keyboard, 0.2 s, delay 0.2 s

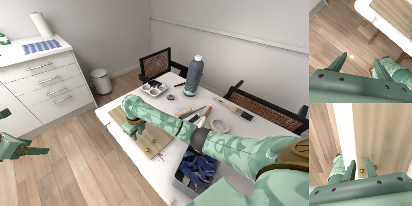R -85 546 338, 0 100 -1, 60 1 80, 28. L -428 426 216, 14 91 39, 94 1 -35, 80. Base. Head -29 44. Camera 1364, 0 69 72, 100 0 0

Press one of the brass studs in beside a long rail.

R> d37 f16 s1
